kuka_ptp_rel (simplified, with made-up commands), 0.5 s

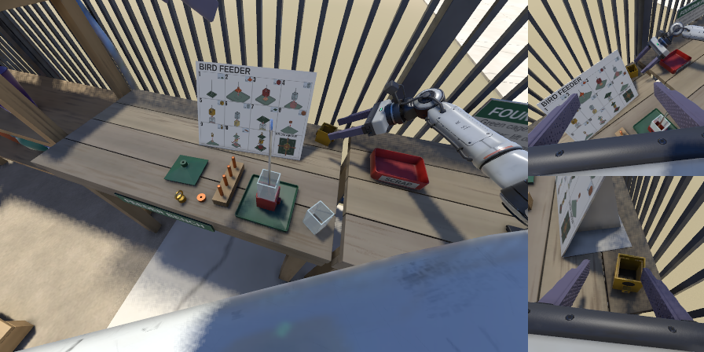R joints 41 57 -36 64 -74 59 -62, 617 -397 97, 54 53 -65, 70 -71 0, 88. L joints 85 24 -34 94 -98 92 4, 530 25 481, 40 -68 -61, -87 -50 -1, 128. Torso joints 402. Base. Head -12 54. Camera 142 -16 542, 58 -12 -81, -21 -98 0

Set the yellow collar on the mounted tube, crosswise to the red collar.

R: PTP_REL {A1 4.28, A2 -4.29, A3 -0.48, A4 -10.63, A5 -0.79, A6 2.34, A7 -4.90}
L: PTP_REL {A1 0.00, A2 -0.03, A3 -0.01, A4 -0.06, A5 -0.02, A6 -0.01, A7 -0.04}
